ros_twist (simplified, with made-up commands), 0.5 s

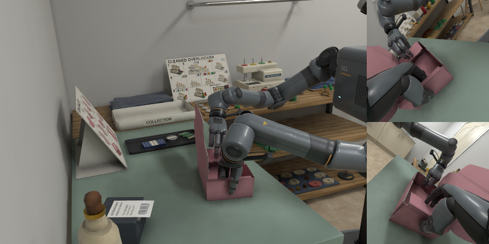R 613 -35 66, 17 26 -95, 20 94 29, 48, tips 16 15 123, 26 79 125, 6 80 124, -13 40 67. L 626 167 38, 11 3 -99, 10 99 4, 3, tips 18 -36 122, 24 -56 122, 6 -56 121, -14 -43 57. Base. Camera 865 1033 581, -11 -94 -33, -99 14 -5

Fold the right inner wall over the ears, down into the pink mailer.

right_twist: {linear: {x: -0.002, y: -0.010, z: -0.037}, angular: {x: -0.59, y: 0.11, z: 0.07}}
right_gripper: {position: 0.033}
right_thumb: {thumb_x: 0.000, thumb_y: 0.004, thumb_z: -0.002}
right_index: {index_x: 0.002, index_y: -0.001, index_z: -0.002}
right_middle: {middle_x: 0.000, middle_y: -0.011, middle_z: -0.001}
right_ring: {ring_x: 0.000, ring_y: 0.000, ring_z: -0.006}
left_twist: {linear: {x: 0.000, y: 0.000, z: 0.000}, angular: {x: 0.00, y: 0.00, z: 0.00}}
left_gripper: {position: 0.000}
left_thumb: {thumb_x: 0.000, thumb_y: 0.000, thumb_z: 0.000}
left_index: {index_x: 0.000, index_y: 0.000, index_z: 0.000}
left_middle: {middle_x: 0.000, middle_y: 0.000, middle_z: 0.000}
left_ring: {ring_x: 0.000, ring_y: 0.000, ring_z: 0.000}
cmd_vel: {linear: {x: 0.000, y: 0.000}, angular: {z: 0.000}}
